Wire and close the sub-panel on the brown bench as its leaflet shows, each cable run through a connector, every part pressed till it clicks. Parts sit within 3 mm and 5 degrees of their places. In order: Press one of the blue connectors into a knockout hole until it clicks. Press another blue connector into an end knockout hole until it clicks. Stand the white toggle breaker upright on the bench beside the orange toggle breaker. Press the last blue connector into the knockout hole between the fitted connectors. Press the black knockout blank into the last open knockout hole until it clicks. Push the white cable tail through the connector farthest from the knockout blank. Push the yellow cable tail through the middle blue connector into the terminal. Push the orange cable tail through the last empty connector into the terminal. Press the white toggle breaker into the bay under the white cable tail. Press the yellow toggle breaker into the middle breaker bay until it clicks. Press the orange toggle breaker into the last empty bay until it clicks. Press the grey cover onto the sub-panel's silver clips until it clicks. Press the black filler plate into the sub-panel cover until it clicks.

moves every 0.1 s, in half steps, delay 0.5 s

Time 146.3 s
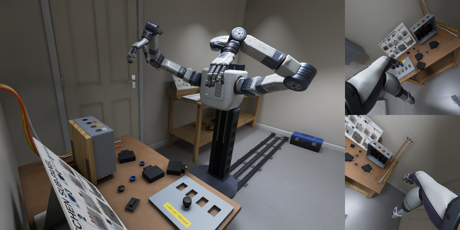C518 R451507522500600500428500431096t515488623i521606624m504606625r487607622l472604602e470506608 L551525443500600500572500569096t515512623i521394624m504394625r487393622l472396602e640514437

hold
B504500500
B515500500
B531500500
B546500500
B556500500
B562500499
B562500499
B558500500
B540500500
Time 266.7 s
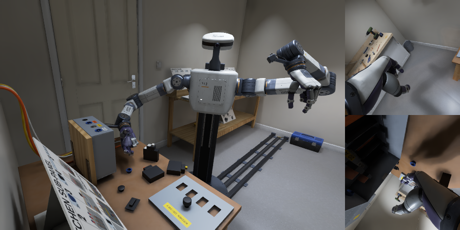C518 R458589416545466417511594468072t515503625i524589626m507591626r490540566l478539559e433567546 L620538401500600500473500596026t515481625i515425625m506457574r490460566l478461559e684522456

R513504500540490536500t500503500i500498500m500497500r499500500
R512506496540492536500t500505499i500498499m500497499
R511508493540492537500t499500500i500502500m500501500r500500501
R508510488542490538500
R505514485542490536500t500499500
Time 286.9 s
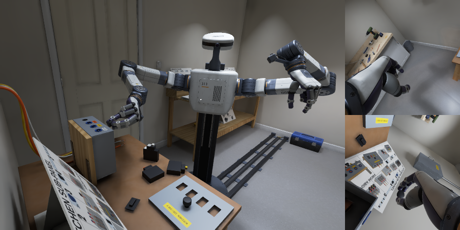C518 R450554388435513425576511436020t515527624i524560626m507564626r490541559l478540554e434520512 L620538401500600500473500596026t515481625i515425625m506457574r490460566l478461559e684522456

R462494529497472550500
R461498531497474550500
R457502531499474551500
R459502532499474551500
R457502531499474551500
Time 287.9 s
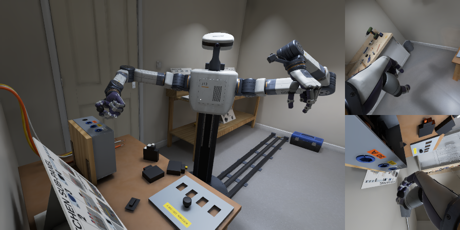C518 R435549402489474404558576473020t515527624i524560626m507564626r490541559l478540554e428529535 L620538401500600500473500596026t515481625i515425625m506457574r490460566l478461559e684522456

R460498530499474551500
R460498528499474551500
R461496526501474551500
R467498522503472552500t500507498m500498499
R469496521505472551500
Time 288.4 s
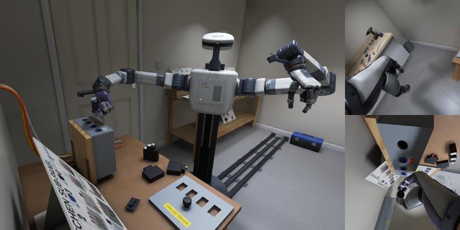C518 R425548409523475406524595481020t516527625i524560626m506563625r490541559l478541553e428532540 L620538401500600500473500596026t515481625i515425625m506457574r490460566l478461559e684522456

R470498519505472551500
R473500516508472549500
R478500514510472550500
R481500512512472549500
R484500509515474548500
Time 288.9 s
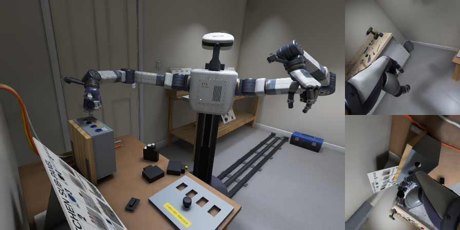C518 R418549416550492414487598483020t516527625i524560626m506563625r490541559l478541553e428532540 L620538401500600500473500596026t515481625i515425625m506457574r490460566l478461559e684522456

R487502506517474548500e506472472
R490502503519474549500e509468475
R492504504519474549500t499507499
R495504502519474547500
R496506501521474548500
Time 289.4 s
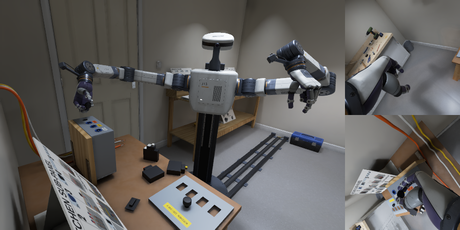C518 R412550421567528431448584483020t516527624i524560626m506563625r490541559l478541553e428528533 L620538401500600500473500596026t515481625i515425625m506457574r490460566l478461559e684522456

R496504501521474548500
R498506499521474548500
R500508500521474548500
R500508500521474548500
R499506502519474547500e508478490
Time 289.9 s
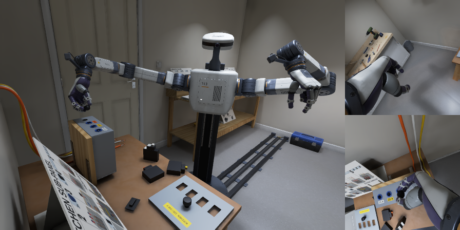C518 R410553423560565454422559480020t514527625i524560626m506564625r490541559l478541553e430521527 L620538401500600500473500596026t515481625i515425625m506457574r490460566l478461559e684522456

R499508502519474547500
R501510503519474547500
R502514501521474548500
R502516501518480540500e500506494
R502522501512486526500
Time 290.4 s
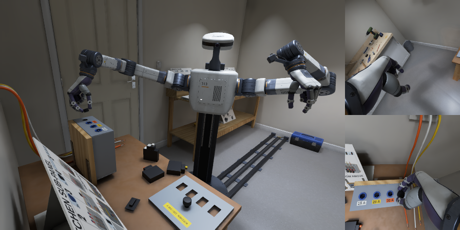C518 R408555424534592481409527468020t514527625i524560626m506564625r490541559l478541553e432516523 L620538401500600500473500596026t515481625i515425625m506457574r490460566l478461559e684522456

R499522502505494510500
R499512502501498503500
hold
R500500500t502507498
hold
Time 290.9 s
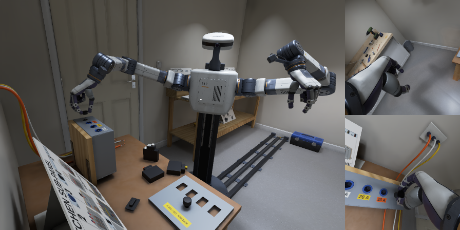C518 R407559425501600499412501453020t514527625i524560626m506564625r490541559l478541553e433515521 L620538401500600500473500596026t515481625i515425625m506457574r490460566l478461559e684522456

R500502500
R500508500
R498514499
R498518499
R498518499
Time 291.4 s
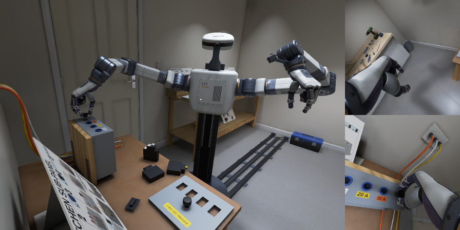C518 R407561425500600500412500452020t515527624i524560626m506564625r490541559l478541553e432516521 L620538401500600500473500596026t515481625i515425625m506457574r490460566l478461559e684522456

R500514500
R500510500
hold
hold
hold
